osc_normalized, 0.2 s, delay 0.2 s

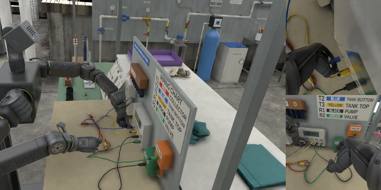R 373 -308 190, 29 60 -74, 96 -20 21, 15, tips 14 20 91, 14 59 91, 6 36 62, -8 34 55, -18 33 50. L 596 -57 72, 36 -66 -66, 6 -69 72, 3, tips 14 -27 91, 15 -49 92, 6 -37 53, -9 -36 47, -18 -36 43. Base. Camera 316 -1147 879, 26 85 -46, 96 -25 10

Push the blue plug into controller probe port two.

[0.000, 0.000, 0.000, 0.000, 0.000, 0.000, 0.63, 0.000, 0.000, 0.000, 0.000, 0.000, 0.000, 0.000, 0.000, 0.000, 0.000, 0.000, 0.000, 0.000, 0.000, 0.000, 0.008, 0.001, -0.001, 0.000, 0.000, 0.000, 1.00, 0.000, 0.000, 0.000, 0.000, 0.000, 0.000, 0.000, 0.000, 0.000, 0.000, 0.000, 0.000, 0.000, 0.000, 0.000, 0.000, 0.000, 0.000]
